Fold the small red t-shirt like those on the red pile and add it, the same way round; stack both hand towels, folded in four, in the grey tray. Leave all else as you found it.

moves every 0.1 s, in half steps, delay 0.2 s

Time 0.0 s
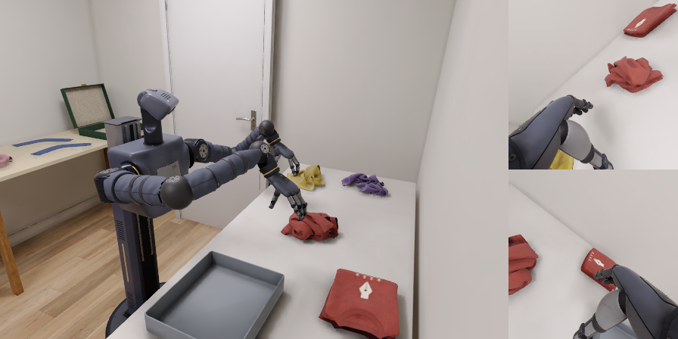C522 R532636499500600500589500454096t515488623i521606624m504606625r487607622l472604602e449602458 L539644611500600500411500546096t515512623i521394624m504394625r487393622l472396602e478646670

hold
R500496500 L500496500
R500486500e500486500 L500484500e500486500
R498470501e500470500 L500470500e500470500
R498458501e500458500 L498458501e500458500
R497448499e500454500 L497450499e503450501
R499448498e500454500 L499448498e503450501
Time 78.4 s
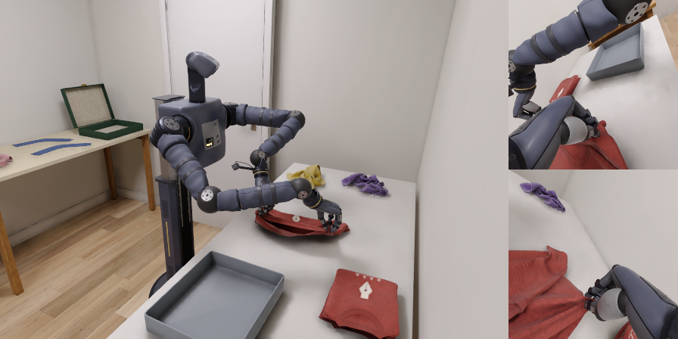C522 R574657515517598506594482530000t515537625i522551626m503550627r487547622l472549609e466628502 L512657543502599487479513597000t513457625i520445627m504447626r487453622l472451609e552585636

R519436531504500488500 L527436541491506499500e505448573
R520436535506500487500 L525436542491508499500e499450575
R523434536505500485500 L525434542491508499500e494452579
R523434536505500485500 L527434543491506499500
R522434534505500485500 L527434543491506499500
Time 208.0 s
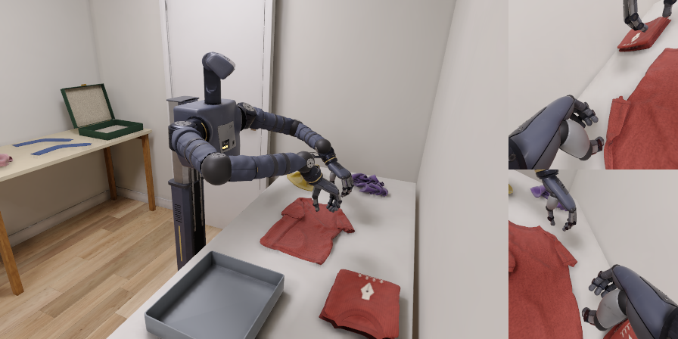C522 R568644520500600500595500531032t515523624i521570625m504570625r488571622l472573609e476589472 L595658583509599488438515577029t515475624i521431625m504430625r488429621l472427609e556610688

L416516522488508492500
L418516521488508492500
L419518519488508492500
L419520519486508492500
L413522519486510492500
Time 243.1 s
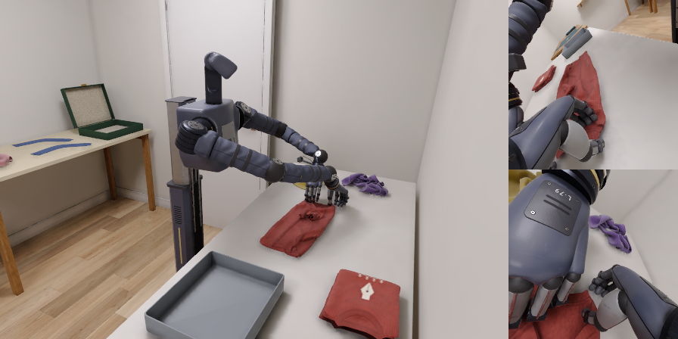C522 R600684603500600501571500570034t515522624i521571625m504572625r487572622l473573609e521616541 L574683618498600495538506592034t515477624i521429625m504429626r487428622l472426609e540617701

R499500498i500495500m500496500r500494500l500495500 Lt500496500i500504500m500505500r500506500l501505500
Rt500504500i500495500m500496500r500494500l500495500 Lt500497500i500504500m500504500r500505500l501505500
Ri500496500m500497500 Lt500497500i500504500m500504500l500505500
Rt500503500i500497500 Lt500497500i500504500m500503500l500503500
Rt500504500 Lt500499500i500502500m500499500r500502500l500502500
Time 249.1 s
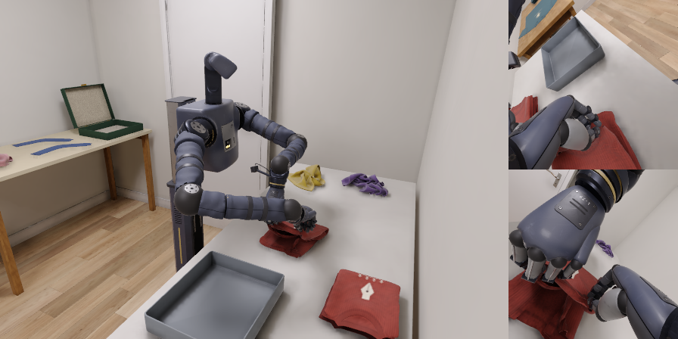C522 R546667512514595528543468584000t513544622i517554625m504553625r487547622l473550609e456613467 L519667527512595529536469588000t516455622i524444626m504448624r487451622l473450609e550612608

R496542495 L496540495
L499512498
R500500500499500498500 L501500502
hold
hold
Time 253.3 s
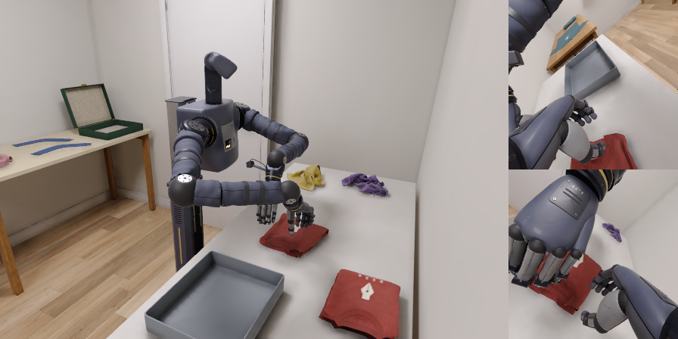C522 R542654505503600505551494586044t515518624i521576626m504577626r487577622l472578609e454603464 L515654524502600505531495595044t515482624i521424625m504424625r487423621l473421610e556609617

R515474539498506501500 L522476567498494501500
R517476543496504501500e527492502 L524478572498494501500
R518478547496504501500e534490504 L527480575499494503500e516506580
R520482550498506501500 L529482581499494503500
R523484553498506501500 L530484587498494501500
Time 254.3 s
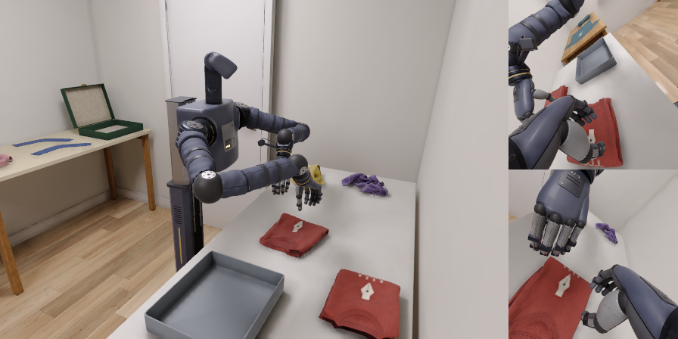C522 R552645531501600500560500580044t515518624i521576626m504577626r487577622l472578609e473601468 L530644567501600500519500598044t515482624i521424625m504424625r487423621l473421610e562608665

R505500513
R499500498
hold
hold
L501500504
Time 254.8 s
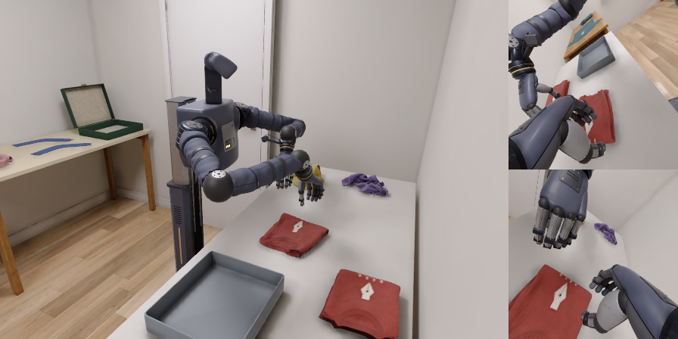C522 R554644535500600500561500579044t515518624i521576626m504577626r487577622l472578609e477602470 L532644575500600500517500599044t515482624i521424625m504424625r487423621l473421610e559607675

hold
R501500502
hold
hold
hold
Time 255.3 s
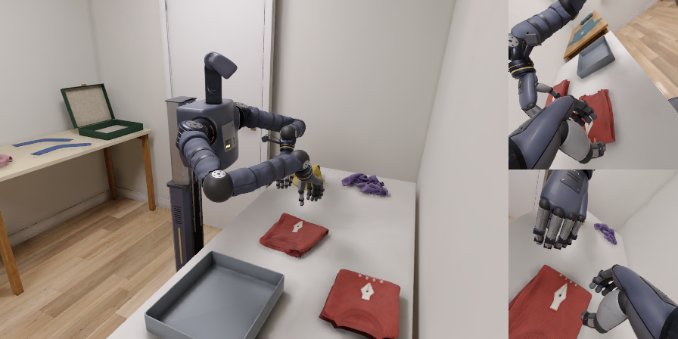C522 R554644536500600500561500579044t515518624i521576626m504577626r487577622l472578609e477602470 L532644575500600500517500599044t515482624i521424625m504424625r487423621l473421610e559607675

hold
R498498501 B500500497
B500500491
B500500483
B500500476
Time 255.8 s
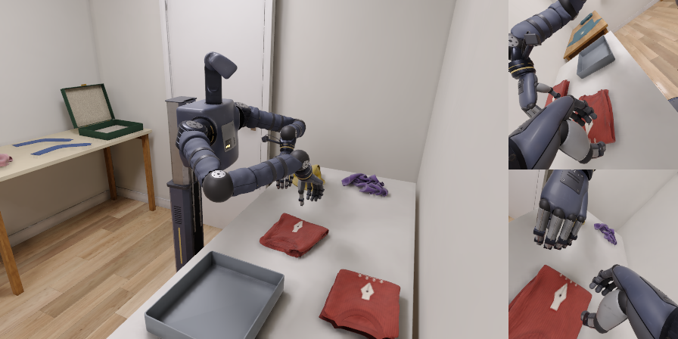C522 R554644535500600500561500579044t515518624i521576626m504577626r487577622l472578609e476602469 L532644575500600500518500598044t515482624i521424625m504424625r487423621l473421610e560607674

R499500498 L499500498 B500500470
R499500498 B500500464
B500500459
B500500453
L497500499 B500500447
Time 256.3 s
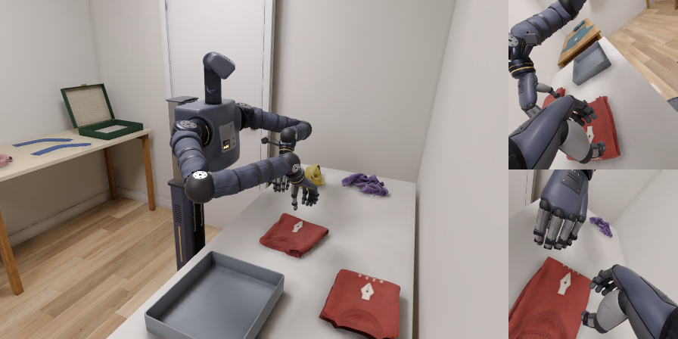C522 R545644523500600500570500571044t515518624i521576626m504577626r487577622l472578609e460602467 L528644565500600500529500596044t515482624i521424625m504424625r487423621l473421610e568607660

R497500499 B500500442
B500500437
B500500433
B500500429
B500500426
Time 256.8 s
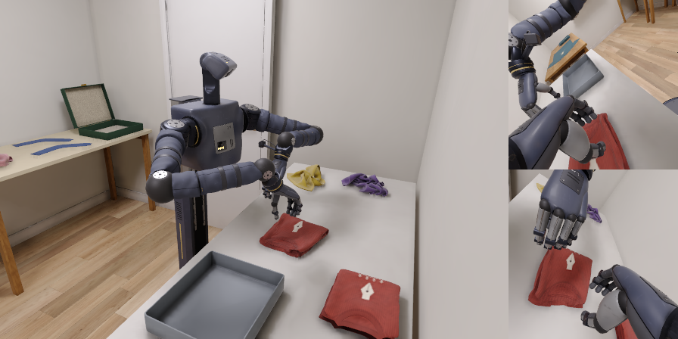C522 R525644503500600500584500554044t515518624i521576626m504577626r487577622l472578609e429602468 L518644548500600500550500587044t515482624i521424625m504424625r487423621l473421610e577607632

B500500422
B500500419
B500500417
B500500416
B500500415
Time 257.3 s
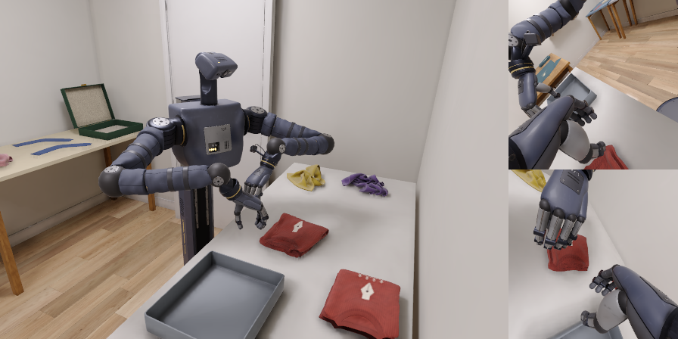C522 R492644485500600500596500527044t515518624i521576626m504577626r487577622l472578609e391602479 L499644530500600500573500569044t515482624i521424625m504424625r487423621l473421610e580607593

B500500414
R498500501 B500500413
B500500414
B500500415
B500500417
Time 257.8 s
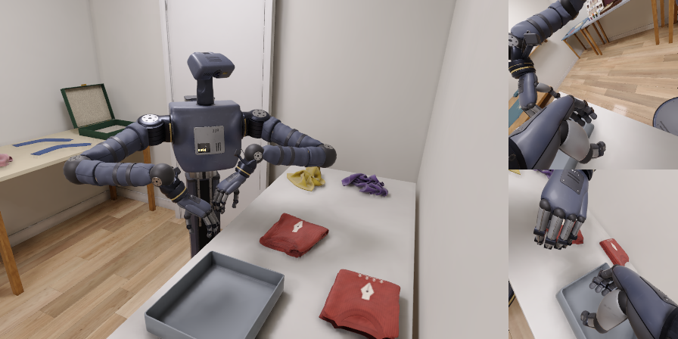C522 R453644477500600500600500495044t515518624i521576626m504577626r487577622l472578609e354602503 L473644517500600500591500542044t515482624i521424625m504424625r487423621l473421610e570607552

B500500419
B500500421
B500500424
B500500428
R502498499 B500500432
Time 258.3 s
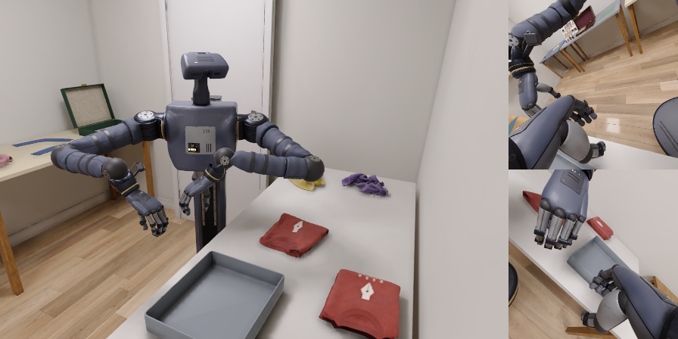C522 R412644482500600500593500463044t515518624i521576626m504577626r487577622l472578609e329602535 L444644514500600500599500511044t515482624i521424625m504424625r487423621l473421610e550607517

B500500436
B500500441
B500500447
B500500452
B500500457
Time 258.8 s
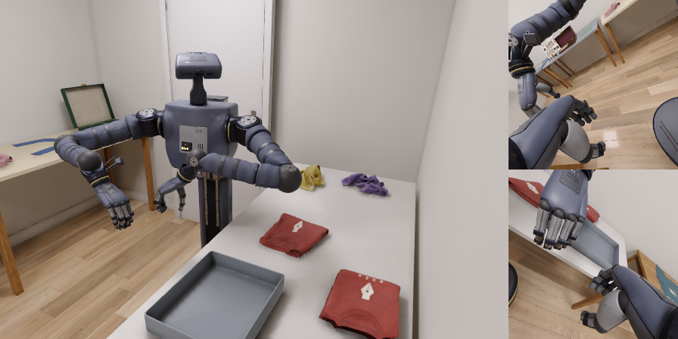C522 R388644492500600500584500445044t515518624i521576626m504577626r487577622l472578609e317602564 L426644516500600500600500490044t515482624i521424625m504424625r487423621l473421610e527607496

B500500463
R502500499 B500500470
L502500499 B500500476
B500500483
R502500499 B500500489
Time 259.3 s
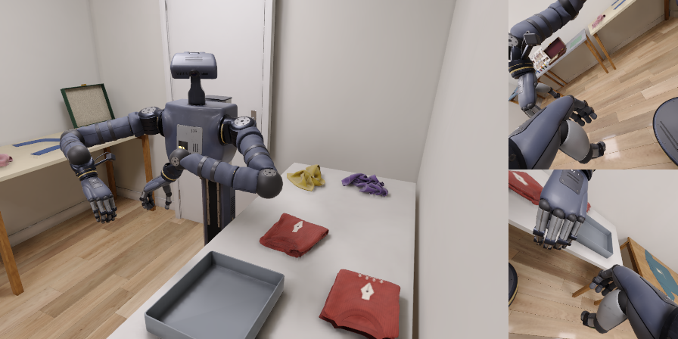C522 R374644500500600500576500435044t515518624i521576626m504577626r487577622l472578609e313602582 L415644520500600500597500477044t515482624i521424625m504424625r487423621l473421610e513607487

hold
R502500499 L502500499 B506500499
B517500500
B529500500
R497504493502500499500 B540500500
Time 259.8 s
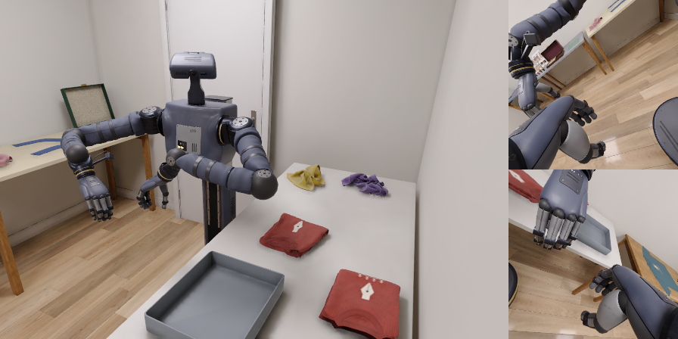C522 R372644500499600499574500433044t515518624i521576626m504577626r487577622l472578609e311602581 L413644519500600500597500475044t515482624i521424625m504424625r487423621l473421610e509607483

B549500500
R499502496 B557500500
B562500500
B566500500
B566500499
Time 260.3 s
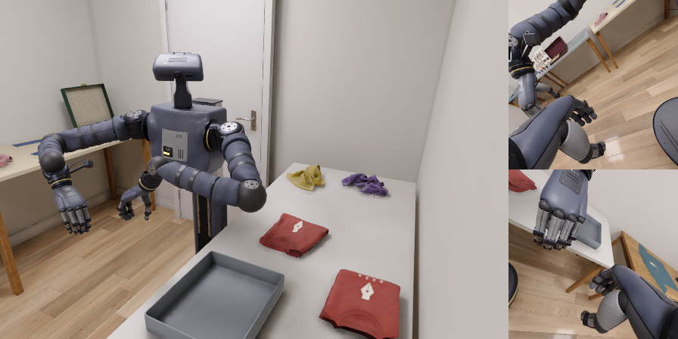C522 R360644475500600500574500433044t515518624i521576626m504577626r487577622l472578609e300602557 L401644494500600500597500475044t515482624i521424625m504424625r487423621l473421610e498607458

B565500499
B561500499
B555500500
B546500500
B537500500
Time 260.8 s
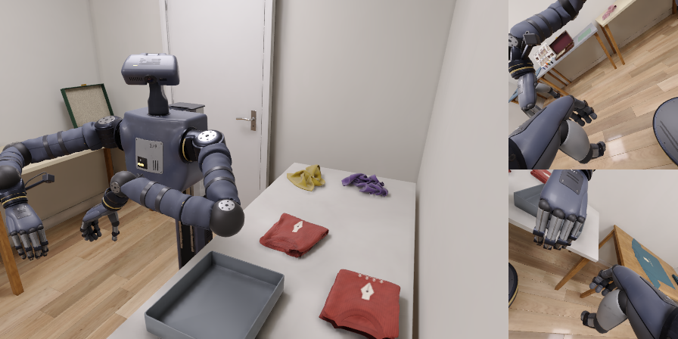C522 R345644444500600500574500433044t515518624i521576626m504577626r487577622l472578609e286602527 L386644463500600500597500475044t515482624i521424625m504424625r487423621l473421610e483607428

B526500500
B514500500
hold
hold
hold
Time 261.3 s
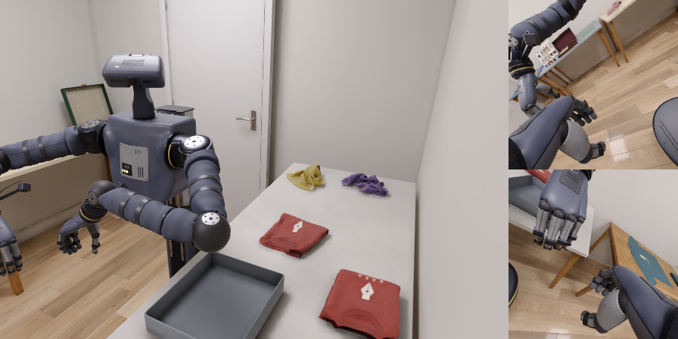C522 R340645433500600500574500433044t515518624i521576626m504577626r487577622l472578609e281602516 L381644452500600500597500475044t515482624i521424625m504424625r487423621l473421610e478607417

hold
hold
L499500498
hold
hold
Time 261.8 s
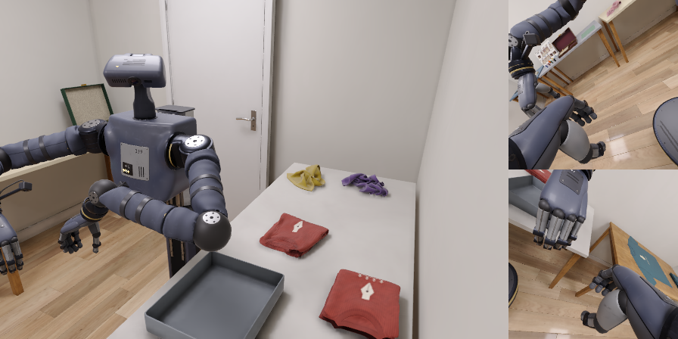C522 R340644434500600500574500433044t515518624i521576626m504577626r487577622l472578609e281602516 L381644452500600500597500475044t515482624i521424625m504424625r487423621l473421610e478607417

B500500502
B500500506
B500500514
B500500521
B500500529
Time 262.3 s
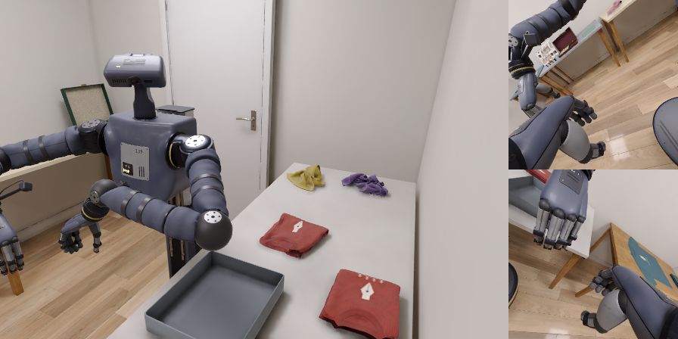C522 R342644432500600500575500434044t515518624i521576626m504577626r487577622l472578609e281602514 L382644452500600500597500477044t515482624i521424625m504424625r487423621l473421610e480607418

R504500499 B500500535
L502500499 B500500542
B500500548
B500500554
B500500559
